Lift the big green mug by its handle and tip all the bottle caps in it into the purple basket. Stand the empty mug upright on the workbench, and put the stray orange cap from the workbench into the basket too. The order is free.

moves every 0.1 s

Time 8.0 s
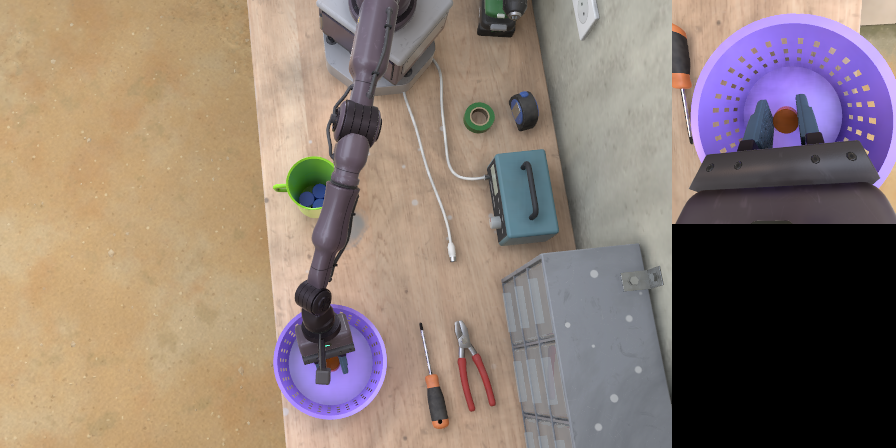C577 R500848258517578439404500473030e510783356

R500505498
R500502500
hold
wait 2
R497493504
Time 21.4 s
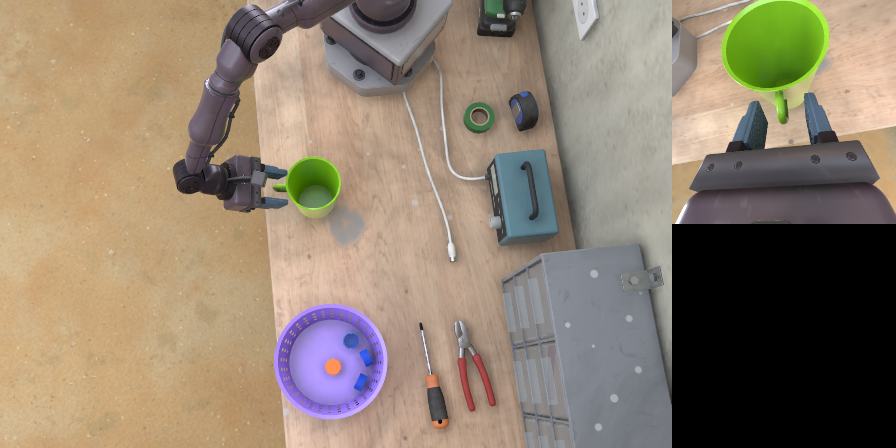C577 R475838343582557503504500400047e470758383

R489492500500500500509
R481486499
R475480499500500500534
R472476499
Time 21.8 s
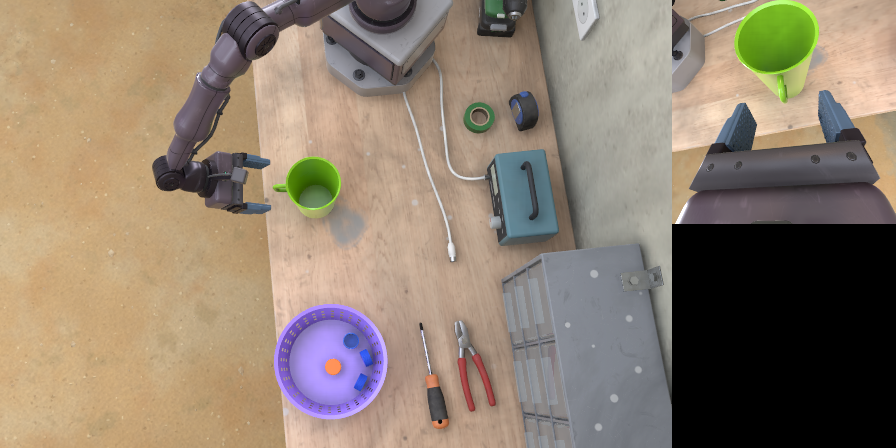C577 R468832343582557503504500400077e469758385

R471474499500500500513
R473474499
R477476499
R483482500
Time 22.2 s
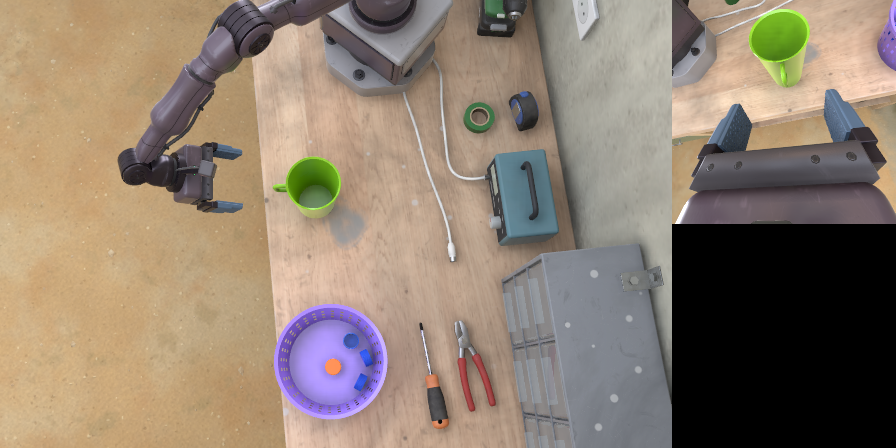C577 R455820342582557503504500400090e466760386

R490488500
R495494500
hold
hold
R501500499
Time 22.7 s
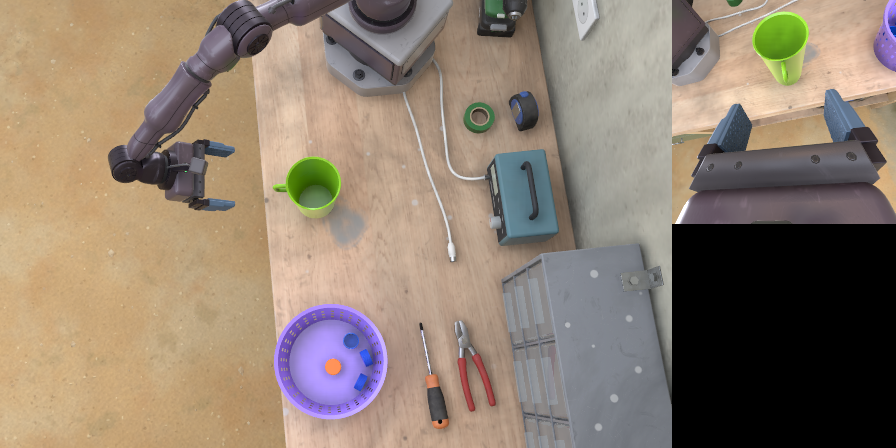C577 R453818342582557503504500400090e466761387

hold
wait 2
R500500499
hold
hold
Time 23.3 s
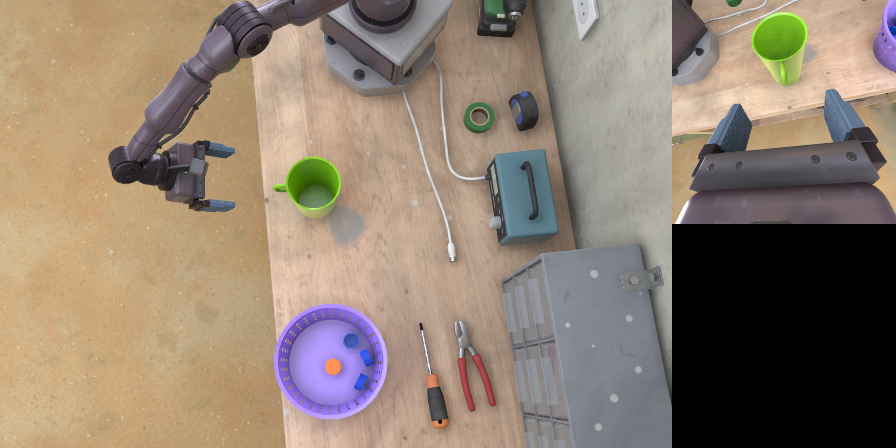C577 R453818342582557503504500400090e466761387

hold
hold
hold
hold
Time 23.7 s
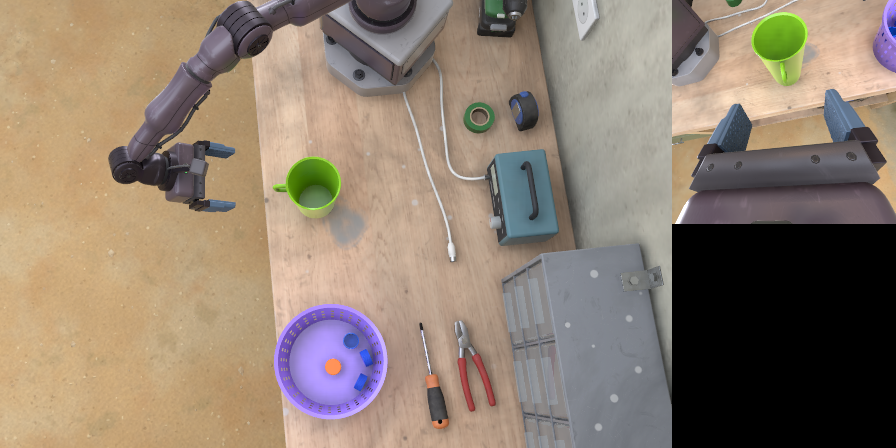C577 R453818342582557503504500400090e466761387

hold
hold
hold
hold
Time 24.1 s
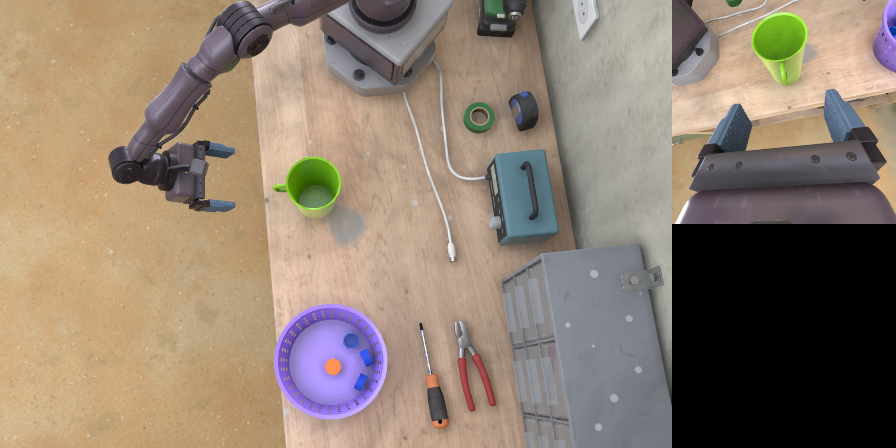C577 R453818342582557503504500400090e466761387

done
